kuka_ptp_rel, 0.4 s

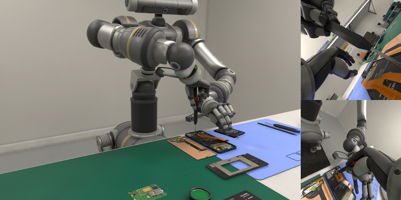R joints 116 37 -105 70 142 -75 -98, 672 -139 105, 0 13 -99, -45 88 12, 2, tips 12 32 104, 20 46 105, 4 47 105, -8 36 47, -19 35 43. L joints 79 11 -82 76 -43 -46 83, 780 -107 56, 82 -10 -57, -48 43 -77, 19, tips 13 -24 104, 20 -55 105, 6 -55 105, -8 -34 56, -18 -32 50. Torso joints 164. Camera 1250 -619 298, -86 46 -23, 48 88 0

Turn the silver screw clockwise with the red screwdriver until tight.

R: PTP_REL {A1 2.13, A2 6.49, A3 -2.51, A4 10.74, A5 -1.67, A6 15.88, A7 14.21}
R: GRIP(0.2)
R: SET_thumb({thumb_x 1.4, thumb_y 0.1, thumb_z 0.5})
L: PTP_REL {A1 0.06, A2 -0.02, A3 0.01, A4 0.21, A5 0.12, A6 -0.12, A7 -0.24}
L: GRIP(18.9)
